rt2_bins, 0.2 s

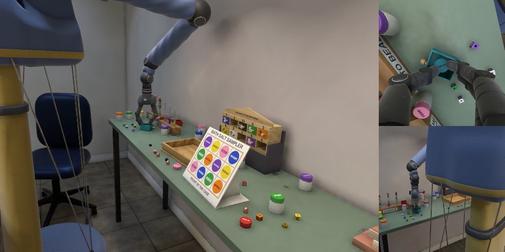R 561 -76 47, 0 0 -100, -70 72 -1, 26, tips 0 -16 175, 15 18 177, -15 47 182. Base. Camera -338 -1343 442, 68 68 -26, 72 -70 4

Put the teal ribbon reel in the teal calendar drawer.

0 128 128 128 128 128 128 237 128 124 130 128 132 129 128 123 126 128 128 128
